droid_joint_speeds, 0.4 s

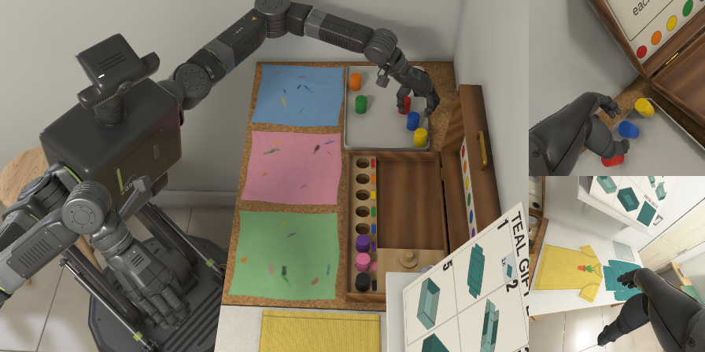R joints 135 56 -81 104 -89 98 -132, 476 -255 362, 0 0 -100, 100 0 0, 96, tips 15 -12 123, 21 106 124, 4 106 125, -13 107 122, -28 104 102. L joints 62 93 -56 83 80 -51 21, 462 656 71, -1 -1 -100, -90 -44 1, 50, tips 15 -15 124, 24 -79 125, 6 -79 125, -10 -40 66, -21 -39 60. Torso joints 170. Base. Camera 1087 -566 1433, -46 45 -77, 77 64 -8

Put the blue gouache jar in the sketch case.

[0.00, 0.00, 0.00, 0.00, 0.00, 0.00, 0.00, 0.00, 0.000, 0.000, 0.000, 0.000, 0.000, 0.000, 0.000, 0.000, 0.000, 0.000, 0.000, 0.000, 0.000, 0.000, 0.000, -0.05, -0.01, -0.05, 0.02, -0.04, 0.11, 0.06, 0.48, 0.000, 0.000, 0.000, 0.000, 0.000, 0.000, 0.000, 0.000, 0.000, 0.000, 0.000, 0.000, 0.000, 0.000, 0.000, 0.000, 0.000, 0.000, 0.000]
